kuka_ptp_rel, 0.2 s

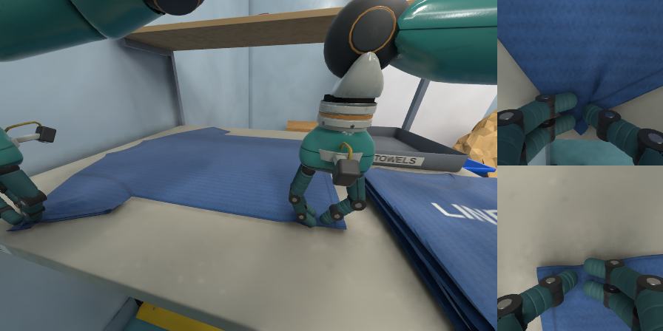R joints 85 39 -67 108 72 -92 -5, 421 -38 15, 0 1 -100, 2 100 1, 4, tips 0 -11 143, 12 12 145, -12 10 144. L joints 112 3 125 129 -75 -77 -21, 307 431 16, 0 0 -100, -1 -100 0, 5, tips 0 11 143, 12 -11 144, -12 -12 145. Torso joints 423. Base. Head 14 26. Camera 190 22 208, 87 22 -43, 25 -97 0

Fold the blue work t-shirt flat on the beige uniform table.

R: PTP_REL {A1 0.20, A2 -0.29, A3 0.04, A4 -0.22, A5 0.07, A6 -0.12, A7 0.09}
R: GRIP(0.0)
R: SET_thumb({thumb_x 0.0, thumb_y 10.5, thumb_z -4.4})
R: SET_index({index_x 0.0, index_y -8.4, index_z -3.5})
R: SET_middle({middle_x 0.0, middle_y -7.9, middle_z -3.0})
L: PTP_REL {A1 0.12, A2 0.07, A3 -0.17, A4 0.09, A5 -0.19, A6 -0.10, A7 -0.07}
L: GRIP(0.0)
L: SET_thumb({thumb_x 0.0, thumb_y -12.1, thumb_z -5.4})
L: SET_index({index_x 0.0, index_y 8.8, index_z -3.6})
L: SET_middle({middle_x 0.0, middle_y 9.0, middle_z -3.6})
